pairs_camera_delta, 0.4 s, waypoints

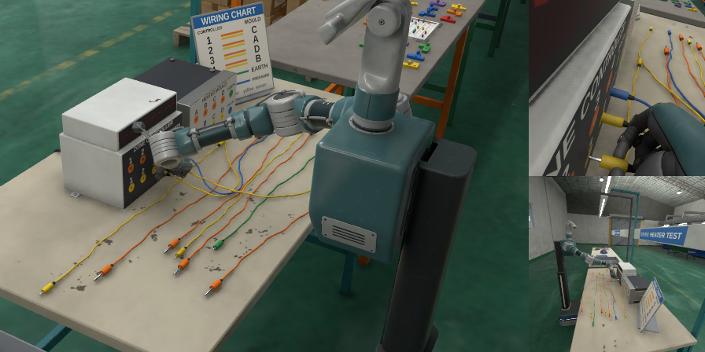R -278 -1 1967, -40 62 67, 54 -43 72, 1, tips 16 34 106, 19 56 108, 7 45 63, -10 44 55, -22 42 51. Base. Camera 1948, 7 -85 -53

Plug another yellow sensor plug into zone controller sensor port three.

position x=-3 y=-2 z=+2 rotation rx=+0.3 ry=-0.1 rz=+0.2 grip=-1 thumb thumb_x=+1 thumb_y=+7 thumb_z=-3 index index_x=+1 index_y=-8 index_z=-4 middle middle_x=+0 middle_y=-1 middle_z=+1 ring ring_x=+0 ring_y=+0 ring_z=+0 little little_x=+0 little_y=+0 little_z=+0 | base forward=+0 left=+0 turn_left=+0.0
